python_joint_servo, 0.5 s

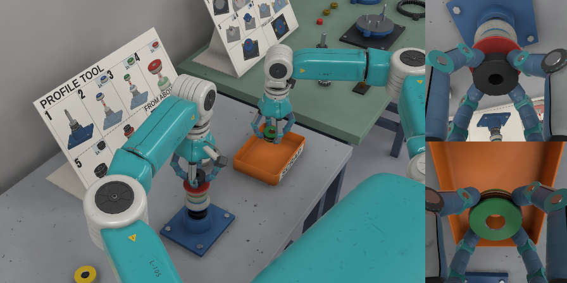R joints 75 72 -69 93 -86 87 68, 496 -373 87, 0 0 -100, -85 53 0, 43, tips 0 -28 122, 27 0 122, 0 28 122, -29 0 123. L joints 103 12 -69 63 -83 96 -160, 459 -69 167, 0 0 -100, -60 80 0, 32, tips 0 22 122, 23 0 122, 0 -23 122, -23 0 122. Torso joints 410. Base. Camera -130 463 950, 54 -53 -65, -70 -71 0
right.servo_j([1.311, 1.264, -1.210, 1.621, -1.494, 1.514, 1.193])
right.gripper.move(0.043)
right.move_thumb(0.000, -0.028, 0.122)
right.move_index(0.027, 0.000, 0.122)
right.move_middle(0.000, 0.028, 0.122)
right.move_ring(-0.029, 0.000, 0.123)
left.servo_j([1.801, 0.202, -1.213, 1.106, -1.449, 1.674, -2.786])
left.gripper.move(0.032)
left.move_thumb(0.000, 0.022, 0.122)
left.move_index(0.023, 0.000, 0.122)
left.move_middle(0.000, -0.023, 0.122)
left.move_ring(-0.023, 0.000, 0.122)
torso.move(0.410)
base.move(0.000, 0.000, 0.000)

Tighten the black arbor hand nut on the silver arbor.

right.servo_j([1.312, 1.265, -1.209, 1.622, -1.494, 1.516, 1.194])
right.gripper.move(0.028)
right.move_thumb(0.000, -0.016, 0.117)
right.move_index(0.012, -0.005, 0.116)
right.move_middle(0.000, 0.012, 0.116)
right.move_ring(-0.011, -0.005, 0.116)
left.servo_j([1.802, 0.201, -1.211, 1.102, -1.447, 1.676, -2.807])
left.gripper.move(0.037)
left.move_thumb(0.000, 0.026, 0.123)
left.move_index(0.026, 0.000, 0.123)
left.move_middle(0.000, -0.026, 0.123)
left.move_ring(-0.026, 0.000, 0.123)
